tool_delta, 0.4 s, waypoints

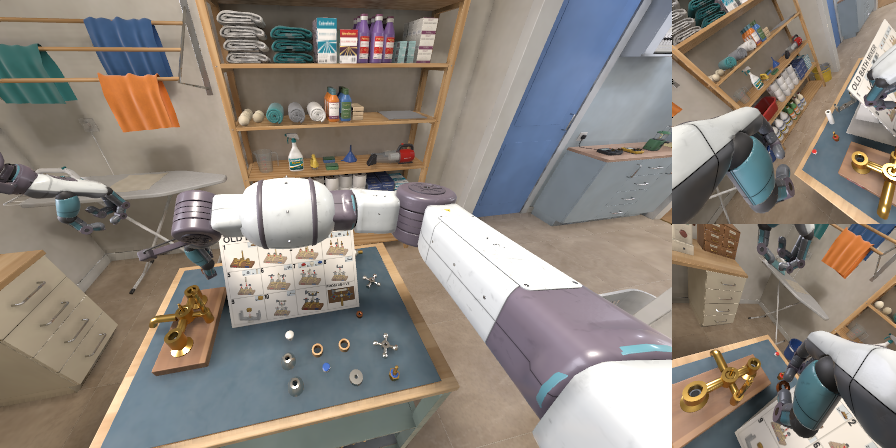R -351 465 424, 0 100 -1, -65 1 76, 5, tips 25 40 133, 27 75 135, 9 56 78. L -620 365 489, 0 100 -1, -38 -1 -93, 3, tips 25 -41 133, 27 -75 136, 9 -54 93. Base. Camera 706, 0 59 81, 100 0 0

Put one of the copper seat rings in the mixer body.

R552581485499500499495t501505498i500496498m500499501 L500500500500500500501t500500500m500500500 B500500500
